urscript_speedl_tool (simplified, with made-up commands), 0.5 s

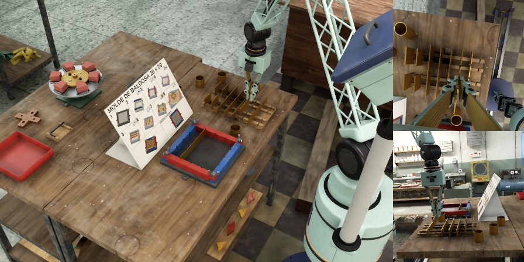R 244 1296 1637, 0 100 0, 85 0 -52, 2. Base. Camera 1403, 0 68 73, 100 0 0

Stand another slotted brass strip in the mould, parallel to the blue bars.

speedl(in_tool([-0.204, 0.005, -0.040, 0.00, -0.02, 0.00]), a=5)
rq_move(255)
set_base([0.000, 0.000, 0.000])
